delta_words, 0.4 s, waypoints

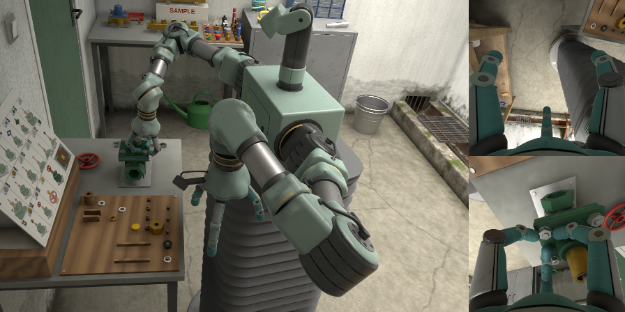R -243 855 1214, -9 99 8, -79 -12 61, 25, tips 0 -21 133, 21 7 133, -16 9 132. L 28 602 624, 0 100 0, -73 0 68, 142, tips 0 82 147, 71 -41 147, -71 -41 147. Base. Camera 967, 5 57 82, 100 -9 0

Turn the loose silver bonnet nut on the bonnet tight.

R right 7 down 1 near 31 tipaway 0 close 3t500501500i496503499m499500500 L left 3 away 3 tipaway 0 B500499499
